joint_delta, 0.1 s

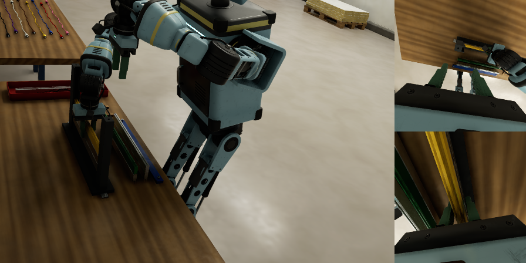R joints 93 1 -115 63 -85 64 -27, 497 2 104, -1 0 -100, 100 -1 -1, 26. L joints 116 39 -84 92 102 -104 56, 477 209 458, 1 -1 -100, 0 -100 1, 58. Torso joints 504. Base. Camera 889 1297 946, -49 -72 -49, -87 46 20

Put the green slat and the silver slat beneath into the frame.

R532515513537509521514500 B500500500
